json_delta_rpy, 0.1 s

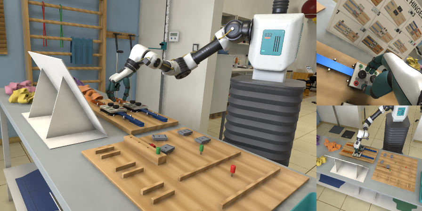R 483 -536 88, -1 1 -100, 88 -47 -1, 33, tips 15 22 124, 24 71 125, 7 71 125, -10 40 66, -21 39 59. Base. Camera 1246 132 315, -83 -50 -24, -53 84 7

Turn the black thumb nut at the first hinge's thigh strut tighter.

{"arm": {"position": {"x": 0.5, "y": 0.9, "z": 0.3}}, "base": {"forward": 1.1, "left": -5.2, "turn_left": 0.4}}
